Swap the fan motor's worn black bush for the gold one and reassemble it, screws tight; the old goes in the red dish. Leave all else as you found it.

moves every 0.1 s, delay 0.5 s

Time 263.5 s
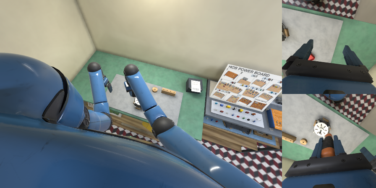C561 R487675350500600500410500457030e524626280 L430690369500600500406500533094e450649294 E525560

R500499499500478500500
R500499500500465500500
R500499500500451500500
R501500500500445500500
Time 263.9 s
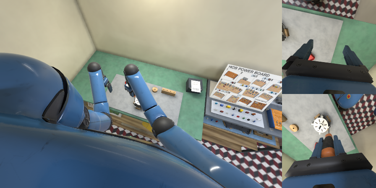C561 R487675350500600500435500424030e524625280 L430690369500600500406500533094e450649294 E525560

R501500500500444500500
R500499500500444500500
R500500500500447500500
R500504500500467500500
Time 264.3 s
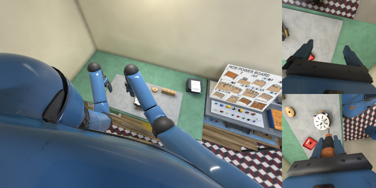C561 R487674350500600500476500403030e524625280 L430690369500600500406500533094e450649294 E525560

R500508500500489500500
R500506500500498500500
hold
hold
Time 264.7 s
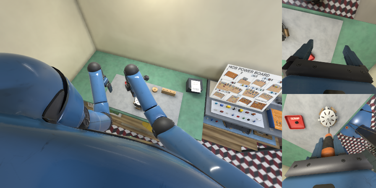C561 R487675350500600500557500418030e524626280 L430690369500600500406500533094e450649294 E525560

hold
R500503500500525500500
R500503500500549500500
R500503499500557500500
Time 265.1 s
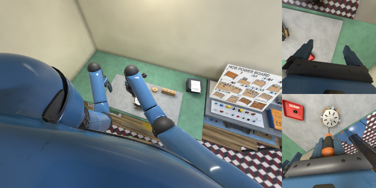C561 R487676351500600500573500431030e524626280 L430690369500600500406500533094e450649294 E525560

R500503499500558500500
R500503499500558500500
R500503499500558500500
R500503500500558500500
R500503500500558500500
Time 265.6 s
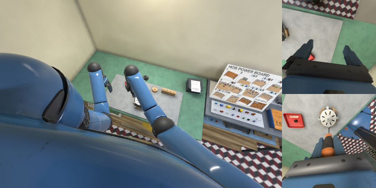C561 R487676351500600500544500410030e523625280 L430690369500600500406500533094e450649294 E525560

R500503500500558500500
R500503500501558500500
R500503500501558500500
R500503500501558500500
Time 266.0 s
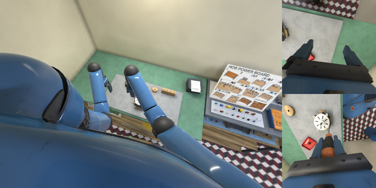C561 R487676351500600500469500405030e524625280 L430690369500600500406500533094e450649294 E525560

R500503500500558500500
R500503500500558500500
R500503500500558500500
R500503500501558500500
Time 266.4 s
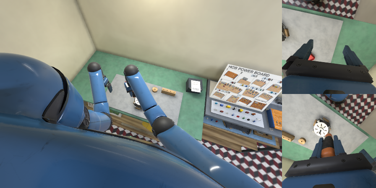C561 R487676351500600500404500472030e523625280 L430690369500600500406500533094e450649294 E525560

R500503500501558500500
R501503500501558500500
R501503500500558500500
R501503500500558500500
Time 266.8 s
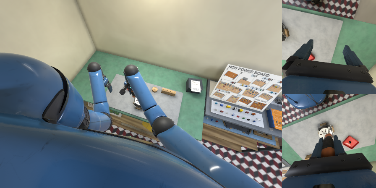C561 R487676351500600500417500556030e523625281 L430690369500600500406500533094e450649294 E525560

R500503500500558500500
R500502500500555500500
R500498499500534500500
R500494499500508500500
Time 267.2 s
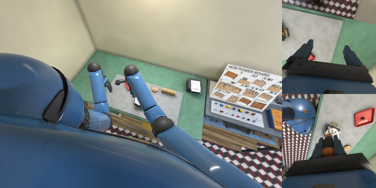C561 R487676351500600500489500599030e523625280 L430690369500600500406500533094e450649294 E525560

R500494500500478500500
R500497500500455500500
R500499499500446500500
R500499499500444500500
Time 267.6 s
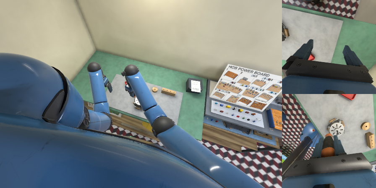C561 R487676351500600500568500574030e523625281 L430690369500600500406500533094e449649294 E525560

R500500499500443500500
R500500500499443500500
R500499500499443500500
R500499500500443500500
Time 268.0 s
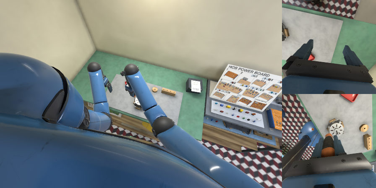C561 R487675351500600500547500588030e524625280 L430690369500600500406500533094e450649294 E525560

R500500499500443500500
R500500499500444500500
R500499499500444500500
R500499500499443500500
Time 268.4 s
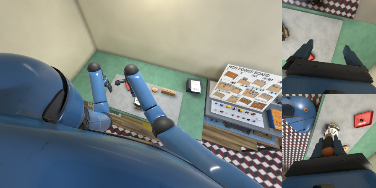C561 R487675351500600500462500593030e523625280 L430690369500600500406500533094e450649294 E525560

R501500500499442500500
R501500500500443500500
R500499499500444500500
R500499499500443500500
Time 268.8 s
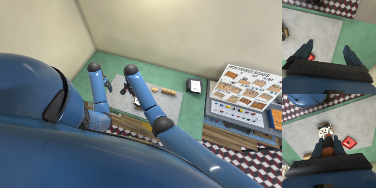C561 R487675350500600500405500531030e523625280 L430690369500600500406500533094e450649294 E525560

R500499500500443500500
R501500500500443500500
R501500500500443500500
R500500500500443500500
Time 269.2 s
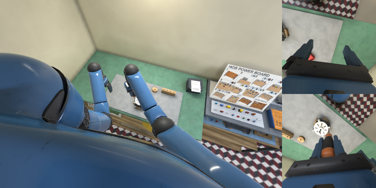C561 R487675350500600500415500447030e524625280 L430690369500600500406500533094e450649294 E525560

R500499500500443500500
R500500500500447500500
R500504500500467500500
R500507500
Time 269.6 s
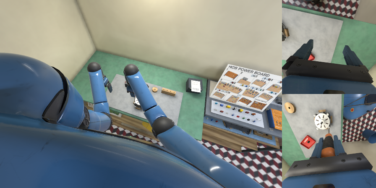C561 R487675350500600500486500401030e524626280 L430690369500600500406500533094e450649294 E525560

R500505500
R500503500500500500500
hold
hold
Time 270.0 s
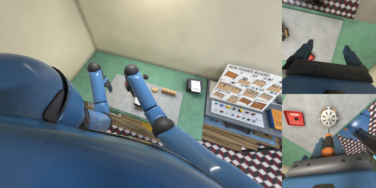C561 R487675350500600501565500424030e524626280 L430690369500600500406500533094e450649294 E525560

R500503500500525500500
R500503500500549500500
R500503499500556500500
R500503499501557500500
